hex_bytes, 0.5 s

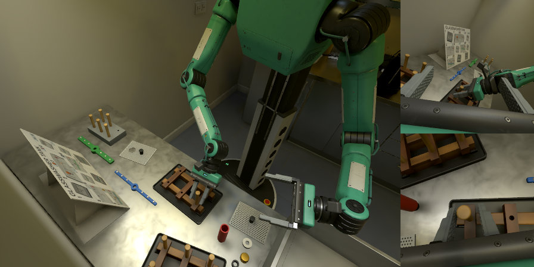R 38 758 445, -31 77 -55, -87 0 50, 36. L 225 532 326, -95 10 30, 26 -29 92, 110. Base. Camera 848, 5 68 73, 100 -7 0

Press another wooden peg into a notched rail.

9DD9F75267488048D5AB98018067FF800800800000800800800
